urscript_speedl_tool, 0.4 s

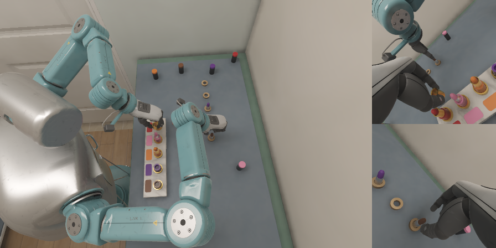R 84 717 315, 0 100 0, 97 0 23, 20, tips 15 22 125, 15 71 126, 6 43 74. L -133 661 315, 0 100 0, -100 0 -6, 5, tips 15 -33 124, 16 -61 125, 7 -45 63. Base. Camera 799, -3 90 44, 100 3 0

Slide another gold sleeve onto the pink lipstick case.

speedl(in_tool([0.001, 0.001, 0.000, 0.00, 0.00, 0.00]), a=5) # right
rq_move(203) # right
set_thumb([0.000, 0.000, 0.000]) # right
set_index([0.000, 0.000, 0.000]) # right
set_middle([0.000, 0.000, 0.000]) # right
speedl(in_tool([0.025, 0.005, 0.018, 0.00, 0.00, 0.00]), a=5) # left
rq_move(255) # left
set_thumb([0.000, 0.000, 0.000]) # left
set_index([0.000, 0.000, 0.000]) # left
set_middle([0.000, 0.000, 0.000]) # left
set_base([0.000, 0.000, 0.000])
